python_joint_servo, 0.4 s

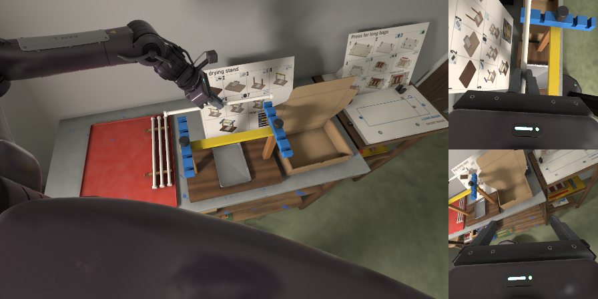R joints 70 132 -88 110 -33 44 -105, 320 -526 404, 64 42 -64, 33 -91 -26, 110. L joints 89 60 -103 101 -44 9 -108, 550 171 304, 28 -50 -82, -87 -49 0, 11. Torso joints 911. Base. Head 17 60. Camera 118 17 805, 47 15 -87, 30 -96 0
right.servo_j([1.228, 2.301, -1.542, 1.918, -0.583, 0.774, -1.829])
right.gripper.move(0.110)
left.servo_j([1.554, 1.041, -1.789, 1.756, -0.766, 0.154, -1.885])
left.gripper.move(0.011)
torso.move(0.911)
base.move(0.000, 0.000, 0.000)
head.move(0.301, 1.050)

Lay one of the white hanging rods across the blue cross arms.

right.servo_j([1.228, 2.304, -1.542, 1.920, -0.582, 0.775, -1.830])
left.servo_j([1.504, 0.964, -1.792, 1.711, -0.717, 0.114, -1.871])
left.gripper.move(0.000)
head.move(0.300, 1.050)
